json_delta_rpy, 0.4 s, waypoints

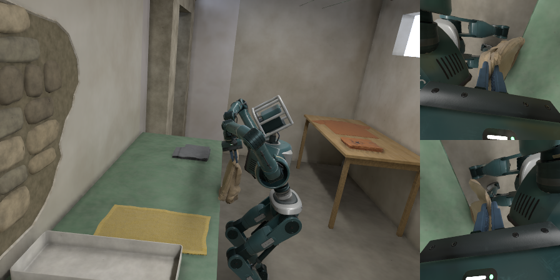R 227 -111 231, -28 1 -96, -96 5 28, 7. L 242 105 231, -29 2 -96, 96 -4 -29, 7. Base. Camera 428 1711 866, -2 -95 -31, -100 -1 10

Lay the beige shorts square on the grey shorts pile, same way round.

{"right": {"position": {"x": 156.4, "y": -6.9, "z": -29.1}, "rotation": {"roll": 0.1, "pitch": 0.1, "yaw": 0.0}, "grip": 0.05}, "left": {"position": {"x": 155.2, "y": -7.8, "z": -28.3}, "rotation": {"roll": -0.3, "pitch": -0.2, "yaw": -0.1}, "grip": 0.04}, "base": {"forward": 0.2, "left": 0.0, "turn_left": 0.0}}
